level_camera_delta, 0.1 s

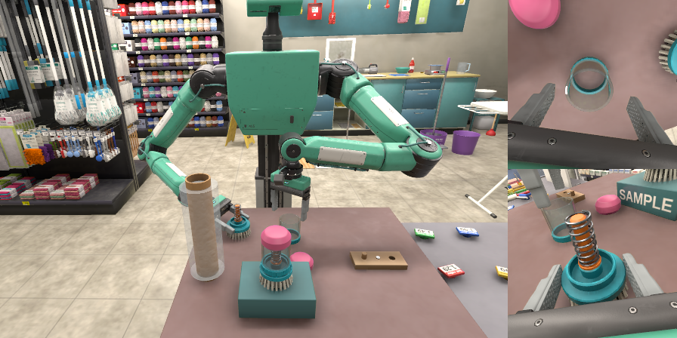R -65 537 828, 82 29 -50, -52 1 -85, 75. L 94 475 796, -2 100 -1, -80 -1 60, 92. Camera 573, -1 38 92, 100 3 0

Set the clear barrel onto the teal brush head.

R500501500500500500495 L503500499500499498500
